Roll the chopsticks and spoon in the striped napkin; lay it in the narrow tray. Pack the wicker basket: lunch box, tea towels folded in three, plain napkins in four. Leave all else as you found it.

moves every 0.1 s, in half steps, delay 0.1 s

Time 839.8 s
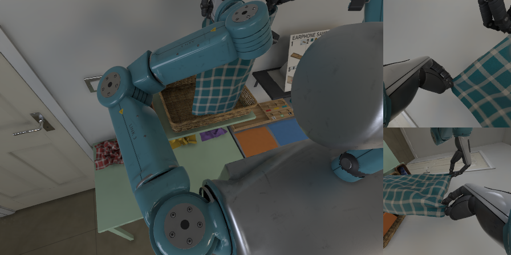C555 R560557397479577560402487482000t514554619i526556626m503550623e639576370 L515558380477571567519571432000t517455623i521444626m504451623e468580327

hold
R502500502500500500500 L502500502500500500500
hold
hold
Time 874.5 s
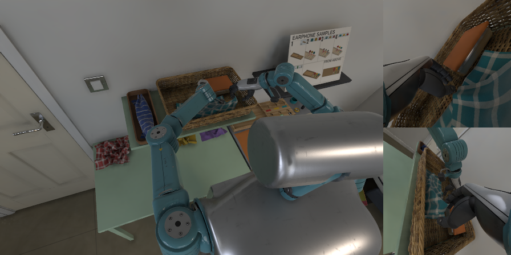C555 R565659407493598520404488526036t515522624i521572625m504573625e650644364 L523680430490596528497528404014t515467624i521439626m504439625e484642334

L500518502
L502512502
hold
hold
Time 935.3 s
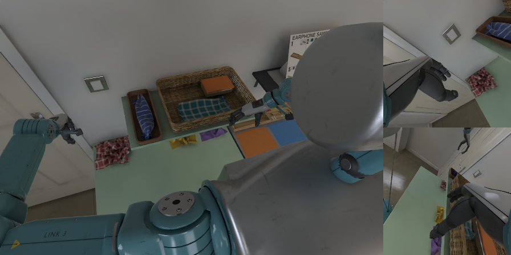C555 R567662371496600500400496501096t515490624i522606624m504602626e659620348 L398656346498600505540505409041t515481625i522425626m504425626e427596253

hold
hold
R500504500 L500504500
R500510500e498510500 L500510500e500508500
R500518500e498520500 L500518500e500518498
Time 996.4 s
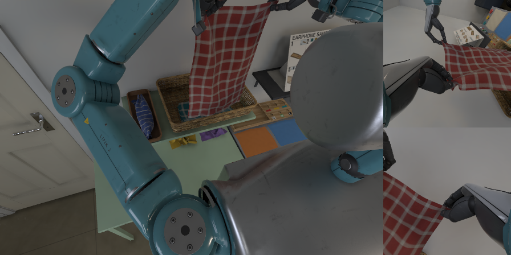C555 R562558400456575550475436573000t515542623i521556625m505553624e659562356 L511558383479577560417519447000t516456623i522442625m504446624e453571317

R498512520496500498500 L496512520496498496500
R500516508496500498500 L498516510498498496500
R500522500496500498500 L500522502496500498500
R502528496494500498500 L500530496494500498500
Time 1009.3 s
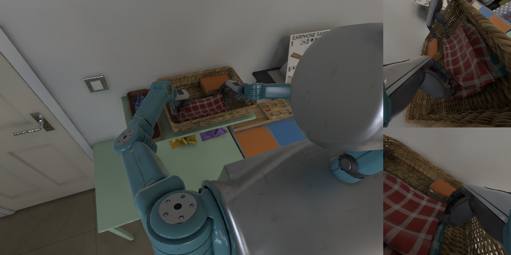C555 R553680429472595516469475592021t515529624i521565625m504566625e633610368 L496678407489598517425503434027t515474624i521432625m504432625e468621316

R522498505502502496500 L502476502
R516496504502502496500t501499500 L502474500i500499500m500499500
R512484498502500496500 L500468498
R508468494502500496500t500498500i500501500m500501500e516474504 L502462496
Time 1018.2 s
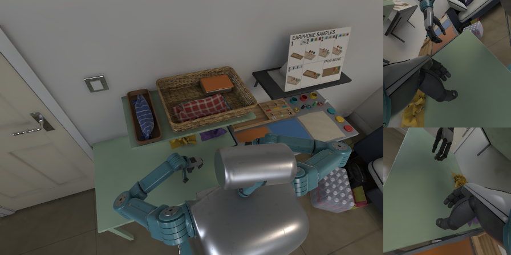C555 R587753381496600501404496528044t515517624i521576626m504577625e676686350 L520754357503600502417504444040t515481624i521426625m504426625e443725301

hold
hold
R494500502496506500500 L492504510500496500500
R490500504492516502500 L485506522500490500500
R484498506490524506500 L475508533500484500500
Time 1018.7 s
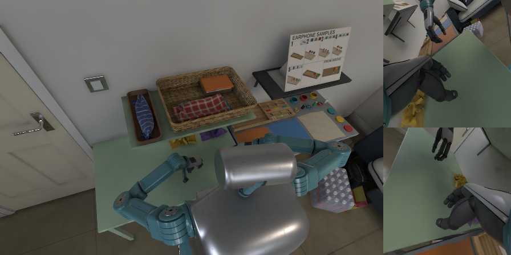C555 R586753381496600500404496529044t515517624i521576626m504577625e676686350 L519755358503600502418503443040t515481624i521426625m504426625e443725301

R480498504488528508500 L471510539502482500500
R478498505488530508500 L469512543502480500500
R480498506488530508500 L467512545500480500500
R480496506488530510500 L467510543500480498500
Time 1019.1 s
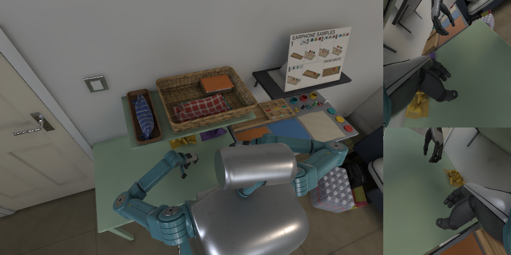C555 R582753382491599493412495548044t515517624i521576626m504577625e675688352 L513757366503600503426504433040t515481624i521426625m504426625e443725301

R480498506488530510500 L469510543502480498500
R480498506488530510500 L469512543502480500500
R480498506490532512500 L469510543502480500500
R480498504490530512500 L469510543502480500500
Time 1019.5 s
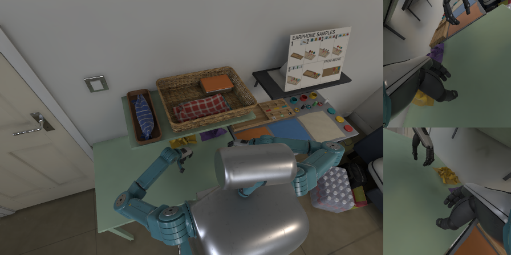C555 R578752383481597487425494566044t515517624i521576626m504577625e673691353 L507759375503600503436505423040t515481624i521426625m504426625e444725301

R482498502492528512500 L471510539500482500500
R486498502494522510500 L477508531500486500500
R490498502496516508500 L485504522502490500500
L492502510502494500500
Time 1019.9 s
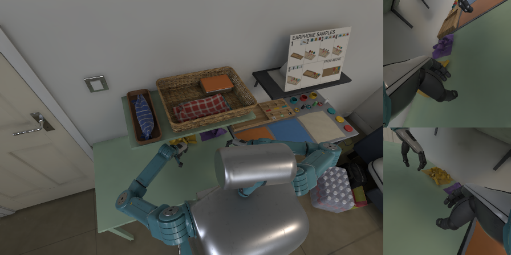C555 R574751384470595486441493580044t515517624i521576626m504577625e672694354 L501761384503600504447505416040t515481624i521426625m504426625e445725303

hold
hold
hold
L492504514498506502500t501498500i500501500
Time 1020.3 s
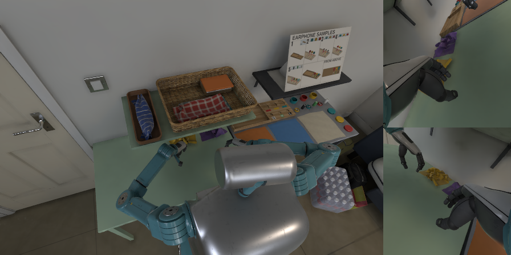C555 R573751384468594487444492582044t515517624i521576626m504577625e672694354 L500761385503600505449506414040t515481624i521426625m504426625e445726303

L485506528498512502500t501493499i500505499m500502499
L479506541498518500500t500495500i500505500m500505500
L475508547498522500500t500496500i500505500
L471510553500524502500t500498501i500504501m500504501
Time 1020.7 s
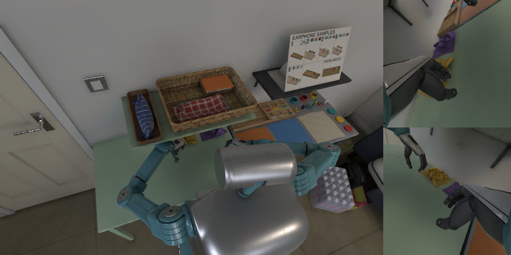C555 R573751384468594487444493582044t515517624i521576626m504577625e672694354 L496762391503600503441504420031t515476624i521430625m504429625e446724307

L473510551500522502500t500497500i500505500m500505500
L477512541500516502500t500496500i500505500m500505500
L483512530500512500500t500495500i500504500m500505500
L488516518500506500500
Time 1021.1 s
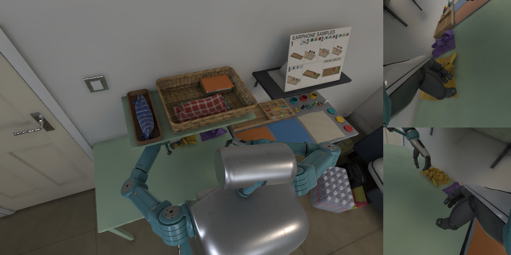C555 R573751384468594487444493582044t515517624i521576626m504577625e672694354 L491765401502600502430503429022t515472624i521436626m504435625e449720316

L492522510t500498499i500503499
L496528506t500493498i500506498m500503499
L496528504t500499500i500499500m500501500
L498522504i500498501
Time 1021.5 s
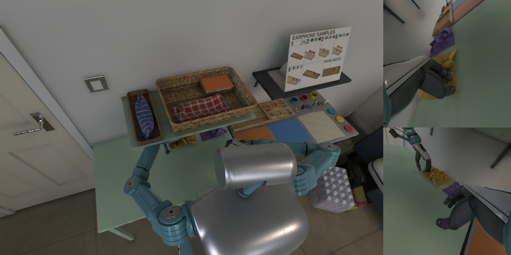C555 R573751384468594487444492582044t515517624i521576626m504577625e672694354 L489770403502600502428503430012t516467623i521441624m504438625e452721318

L498516502m500499500
L500508502
L498506500
L496506496
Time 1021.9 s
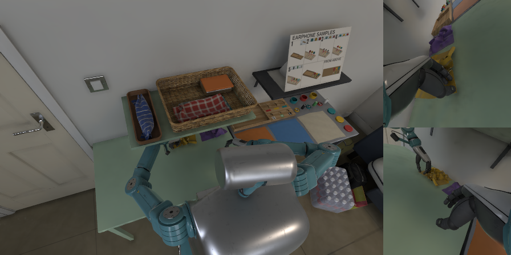C555 R573751384468594487444492582044t515517624i521576626m504577625e672694354 L489772404502600502429503430015t516468624i521438626m504438625e453721319

L490506492t499501501
L482506484500502500500
R498500500 L475506477500504500500
L467506471498504500500t499504501
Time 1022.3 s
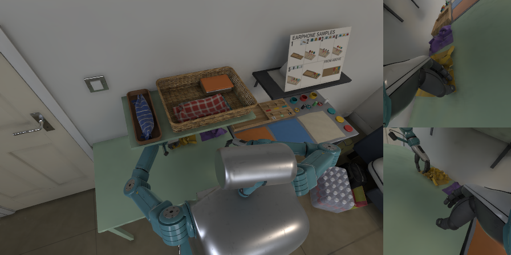C555 R573751384468594487444492582044t515517624i521576626m504577625e672694354 L487772402502600503428503431013t516466624i521438626m504438625e451721317

L463506465498504500500t499505501
L459506461498504500500t499506501
L455506457500506500500t499506501
L453506455500506500500t499506501
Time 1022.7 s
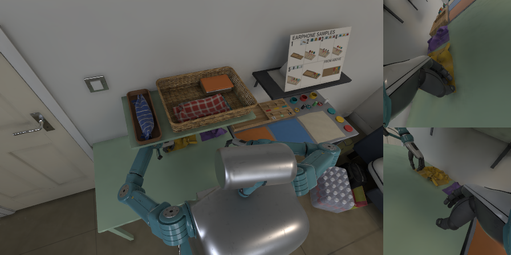C555 R573751384468594487444492582044t515517624i521576626m504577625e672694354 L479772395502600502426503433014t515467624i521438626m504438625e446721311

L453506455498506500500
L455506455498506500500t500506501
L455506455
L457506455498504500500
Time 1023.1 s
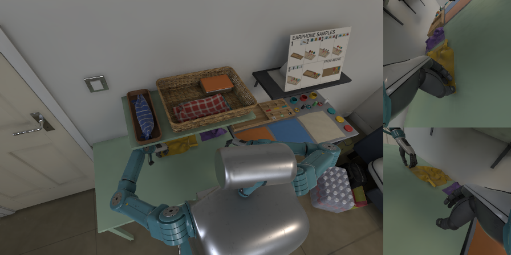C555 R573751384468594487444492582044t515517624i521576626m504577625e672694354 L470772386502600502423503436015t514468624i521438626m504438625e441720303

L461506457498506500500e475486463
L469508461t501505501
L475506465498504500500
L481506470
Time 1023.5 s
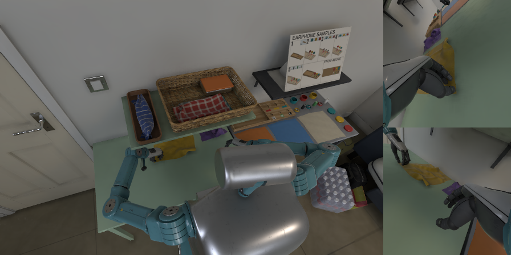C555 R573751384468594487444492582044t515517624i521576626m504577625e672695354 L463772378502600502421503439016t514468624i521438626m504438625e436718295

L489506474t501508501i500497500m500497500
L498498480500498500500t501510501i500496500m500496501
L504486484500494500500i500497500m500497501
L508470488500490500500t501511500i500494500m500494500
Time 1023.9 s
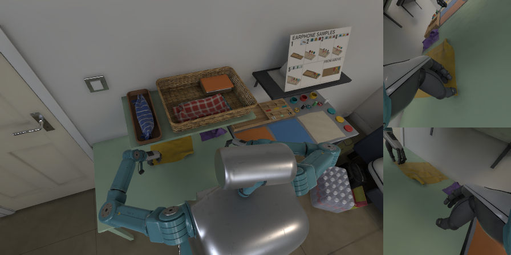C555 R573751384468594487444493582044t515517624i521576626m504577625e672695354 L461771374502600502421503438026t515475625i521435626m504435626e433717291

L510460490500488498500t500499500i500498500m500498500
L508464492500490498500t500501500i500493500m500493500
L506472494500492498500t499500500i500494500m500494500
L502484498
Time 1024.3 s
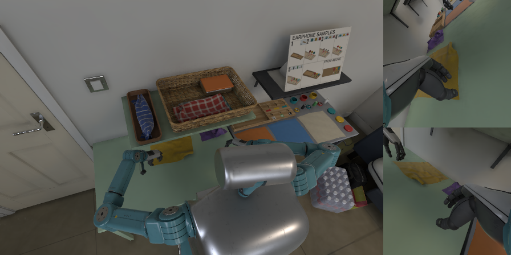C555 R573751384468594487444492582044t515517624i521576626m504577625e672694354 L463764372503600502426503433035t516479625i521429626m504429626e431714287

hold
hold
L500500500
L502500500
L514500504500506500500
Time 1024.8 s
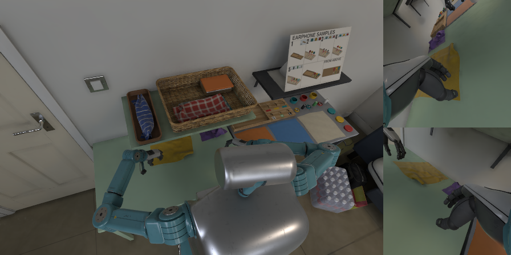C555 R573751384468594487444493582044t515517624i521576626m504577625e672695354 L463763372503600502427504432040t515480625i521426626m504426626e430713286

L528502509500516502500
L540504513500524502500
L550506517500528500500
L556504519500532500500
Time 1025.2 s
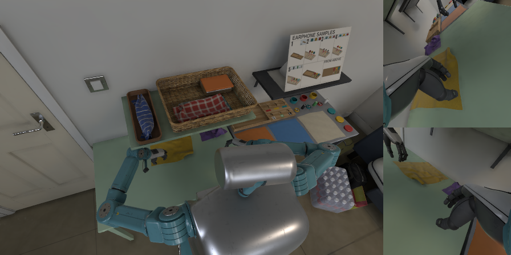C555 R573751384468594487444493582044t515517624i521576626m504577625e672695354 L470763374502600502419503442040t515480625i521426626m504426626e432715290

L558506519500534500500t500499500i500501500m500501500
L556506519500532500500
L552506517500528500500
L540506513500520502500
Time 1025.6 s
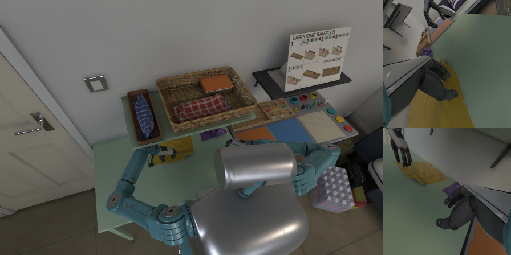C555 R573751384468594487444493582044t515517624i521576626m504577625e672695354 L482764377503600501407503462038t515480625i521427626m504426625e438718301

L528508509500514502500
L516512506
L510516504
L504520500
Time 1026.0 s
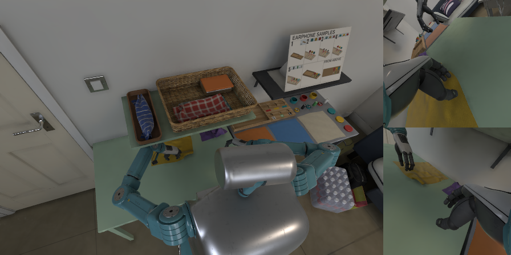C555 R573751384468594487444492582044t515517624i521576626m504577625e672695354 L487766379502600501404502471038t515480625i521427626m504426625e442720307

L504522500
L504522500
L504522502
L502516502
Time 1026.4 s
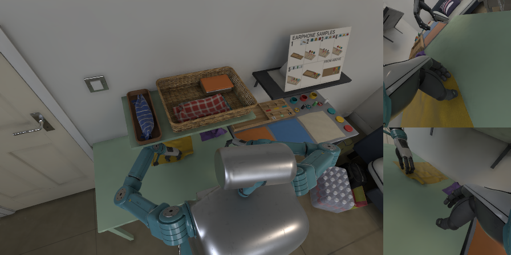C555 R573751384468594487444492582044t515517624i521576626m504577625e672695354 L488771379502600501405502470038t515480625i521427626m504426625e443721307

L500510500
L500512500t500497499i500502500m500502500
hold
Lm500501500
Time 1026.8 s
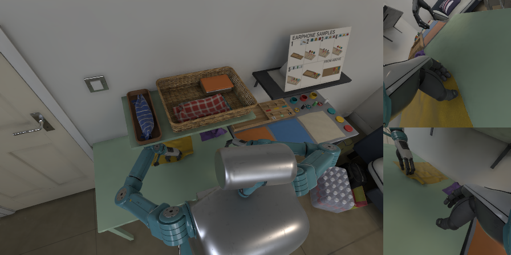C555 R573751384468594487444492582044t515517624i521576626m504577625e672694354 L488772380501600501405502470038t516480625i521428626m504427625e444722307

Lt500490499i500505499m500502499
Lt501483497i499510498m500504499
Lt501477495i499513497m501506498
Lt502479494i499512497m501507498
L500506498t501488497i500508498m500506499
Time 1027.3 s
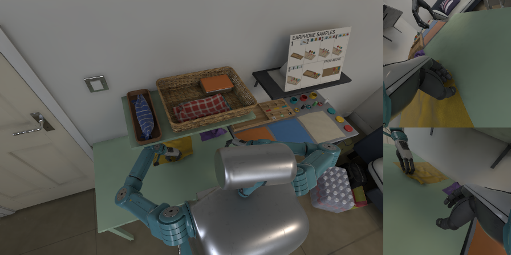C555 R573751384468594487444493582044t515517624i521576626m504577625e672695354 L488772380502600501405502470018t516467622i521437624m504432624e444722307

Lt500498500i500502500
Lt499504502i500499501m500501501
Lt499505502
Lt499506502i500497501m500499501
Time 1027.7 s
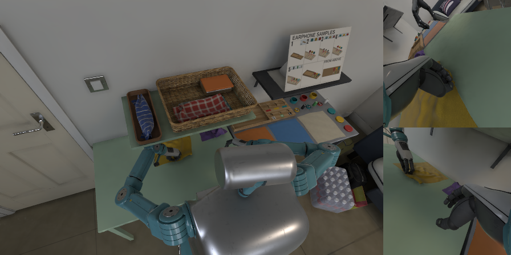C555 R573751384468594487444492582044t515517624i521576626m504577625e672695354 L489772380502600501405503470004t516459620i520442623m504437623e444722307

Lt499510503i501494502m500499501
L498504498498500500500t499510503i501493503m500499502
Lt499507503i501496503
Lt500501501i500498500
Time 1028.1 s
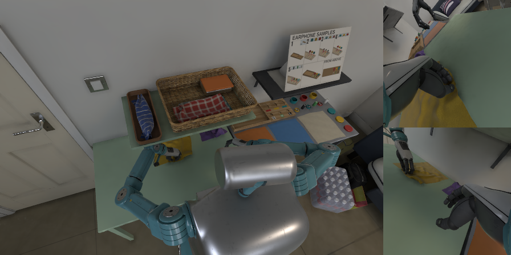C555 R573751384468594487444492582044t515517624i521576626m504577625e672694354 L489772380503600501405503470012t515465623i521439624m504437625e444722307

Lt501492499i500504499m500503499
Lt501489497i500506498m500504498
Lt501489497i500507498
Lt501491497i500506498m500503499
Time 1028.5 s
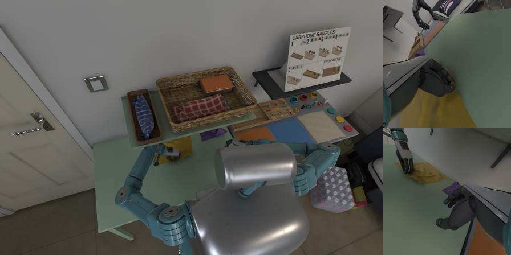C555 R573751384468594487444492582044t515517624i521576626m504577625e672695354 L488772380502600501405502470006t515461623i521441624m504439624e444722307

Lt501494498i499504499
Lt501488495i499508497m500504499
Lt502487495i499509497m500504499
Lt502485494i500510497m500504499
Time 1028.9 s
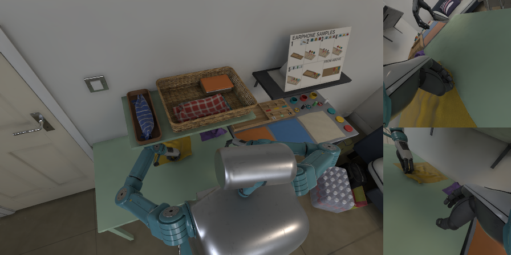C555 R573751384468594487444492582044t515517624i521576626m504577625e672695354 L489772380503600501405503470000t515457622i521443624m504442623e444722307

Li500510496
Lt502487495i499511496m500504499
Lt502487495i499512496m500504499
Lt502487494
L498506500t502486494i499513495m500504499
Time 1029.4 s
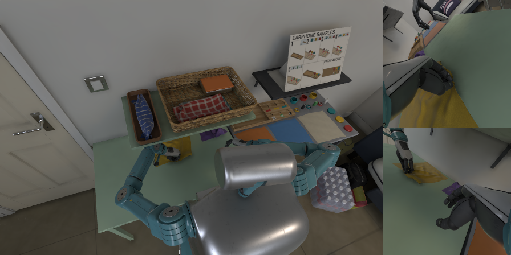C555 R573751384468594487444492582044t515517624i521576626m504577625e672695354 L489772380503600501405503470000t515455621i521443624m504444623e444722307

hold
Li499513495
Lt503486494
hold
Lt503486494m501504499
hold
Lm500504498
Lt502485494i499514495
R502500500498500500500t500499500i500501500m500501500 L500504496
R502502500496500502500 L500498492500498500500
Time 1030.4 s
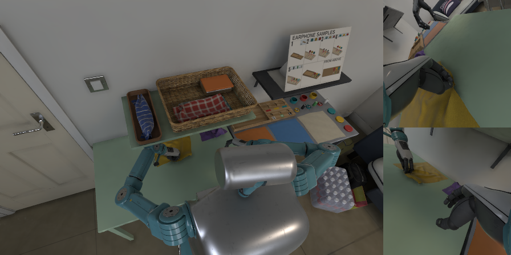C555 R573751384468594487444493582044t515517624i521576626m504577625e672695354 L489772380503600501405503470000t515454622i520444625m504446624e444722307

R504502500496498506500t500497500i500502500m500502500 L504492488t503484493i500514494m501505498
R506502496494496506500i500502500 L506484484500498498500i500514494
R508500496492496508500t500497500i500503500m500503500 L508480482500496498500
R508500496492496510500m500502500 L509480478
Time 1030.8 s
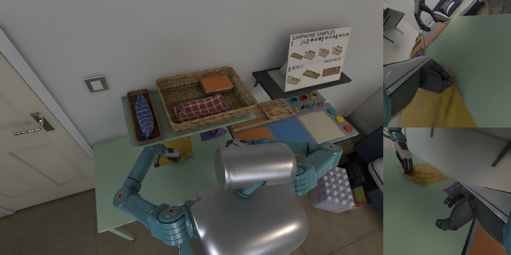C555 R574751383465592483442494581048t515515624i521578626m504579625e673693353 L490769377503600501405503469000t514451621i521447624m505448623e443722305

R510502496490496510500t500497500i500503500m500503500 L511482474500494500500
R510502494490494510500 L515484468500492500500e481492472
R510502494490494510500t500497500i500502500m500502500 L519486460500488500500
R510502496488494512500 L523488449500486498500
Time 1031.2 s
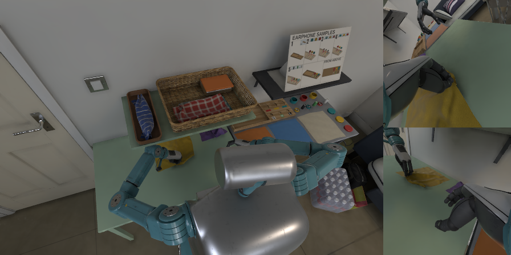C555 R575751382459588475440494580054t515512624i521581626m504582625e675690351 L492766371503600501407503464000t514450621i521446625m505448623e440721300

R512502496488494512500t500498500i500502500m500502500 L525490445500482498500
R512500496490496512500i500502500m500502500 L527490445500480500500
R510502494488496510500t500498500i500503500m500503500 L527488451498480500500
R510502496488496510500 L523484461498480498500
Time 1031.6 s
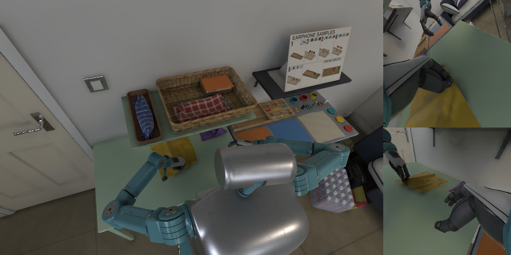C555 R578751381452581467437495578058t515510624i521583626m504584625e676688349 L498763359503600502413504452000t514450621i521446625m505448623e436720291

R510502498490496510500t501497500i500503500m500503500 L521478473498478498500
R508502496490496510500 L520470482498476498500
R506502496492496508500t500497500i500503500m500502500 L522462489496474496500
R506502496492496508500 L522456493494472494500
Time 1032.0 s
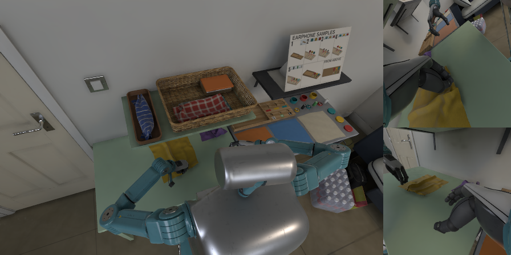C555 R579752380448575459436496576064t515507624i521587626m504587625e677687348 L502758354504600501422504438000t514450621i521446625m505448623e435720286

R504500498494496506500t500497500i500502500m500502500 L520456498492474494500
R504500498496498504500m500502500 L514462498494480494500
L510476500496488496500
R500500498498500502500 Lt503494498i499508497m500502500
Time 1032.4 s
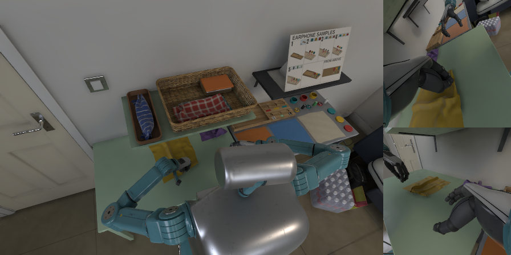C555 R580752379446571456434497575069t515505624i521589626m504589625e677688348 L506749353508600498434504425000t514450621i521446625m505448623e435721288

R500500500 Lt501503501i500503499m499499501
L500500500t501508502i500499500m499497501
Lm499497501
R500498500 L500498500t500505501m500498501
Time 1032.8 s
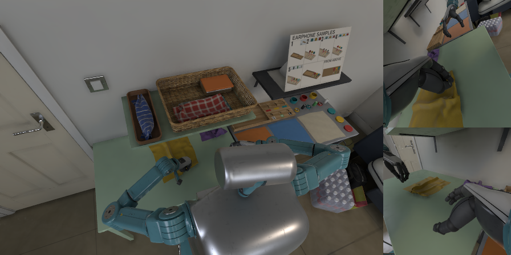C555 R580751379445571455434497575069t515504624i521589626m504589625e677688348 L507749353509600497435503424000t514454622i522445625m504446625e436721289

R500494500e500492500 L500494500t501498499i500503499m500501500e500490498
R500486498e500488498 L500486500t500505501i500499501m500501500e500482496
R500478500502500500500e500484494 L500478498t500502501i500502501m500504500e502476494
R500472500e502480494 L500472498t500502502i500503501e504472494
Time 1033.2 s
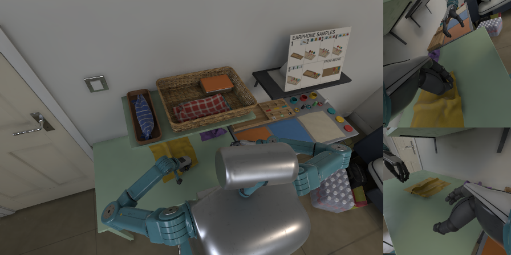C555 R580749379445571455434496575069t515504624i521589626m504589625e677686348 L507746353509600497435504424000t515459623i522445625m504446625e436719289

R500464500e500474492 L500466500t500500501i500504500e504464494
R500460498e500468492 L500460500t500499501e504458494
R500454498e502466492 L500452500t501497499i499505498m501502499e504454494
R500502500e498500500 L500502500t502488496i498510496m501505498e502496496
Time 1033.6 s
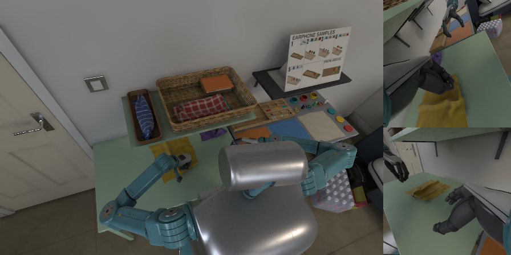C555 R580741379445571456434496575069t515504624i521589626m504589625e677681346 L507738353509600497435503424000t514459624i522448626m504449625e437711288

Re500516504 Lt503480491i498515493m501507496e498522502
Lt503479491i498515493m500507497
Lt503480491
Lt503482491i497512494
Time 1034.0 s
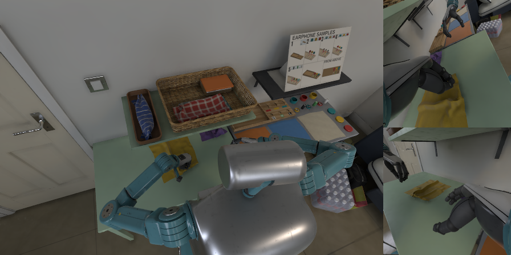C555 R580743379445571456434496575069t515504624i521589626m504589625e677681346 L507740353509600497435503424000t514455623i524453624m504451624e437712288

Lt503485492i496508496
L502506506500496500500t502491495i496504498m501504498
L504508510500490500500t500500499i497498500m501500499
L508512514502484502500t499513503i499489503m500491501
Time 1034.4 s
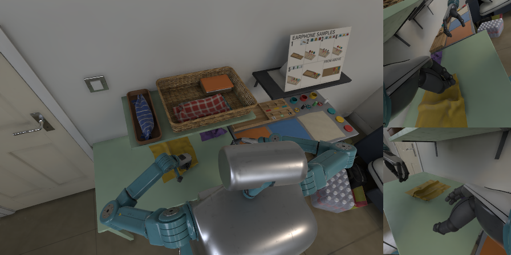C555 R580743379445571456434496575069t515504624i521589626m504589625e677681346 L507740354509600497436503423000t514451621i524454624m504451625e437712288

L510516518502480502500i501489503m500494501
L513520522502476502500t499516503i501488502m499490501
L513520524500474502500t500508502i500493501m500497501
L515522528500472502500t500508501i499493500m500493500
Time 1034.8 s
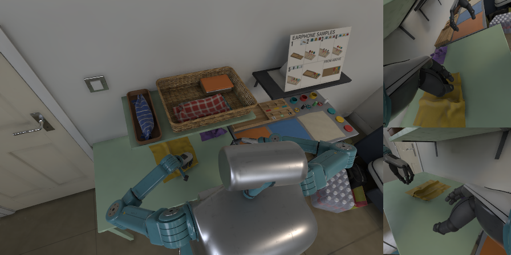C555 R580743379445571456434496575069t515504624i521589626m504589625e677681346 L509744358508600499449503414008t513465623i524442626m503442625e441716290

L515524530502470502500t501502501i499497500m500498500
L517526530502468502500t501506500i499494499m500494499
L515526530502468502500t501502500i499498500m500498500
L515526532502470502500t501505500i499495500m500494500
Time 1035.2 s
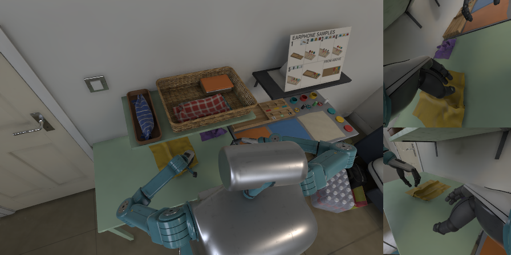C555 R580743379445571456434496575069t515504624i521589626m504589625e677681346 L512749364506600501469503405019t514470624i522436626m503437625e449723293

L513526532502472502500t501501500i499499499m501498500
L513524532500472502500t501506500i499495499m501494500
L511522532500474504500t501502500i499498500m500498500
L509522534502476504500t500506500i500495500m500495500
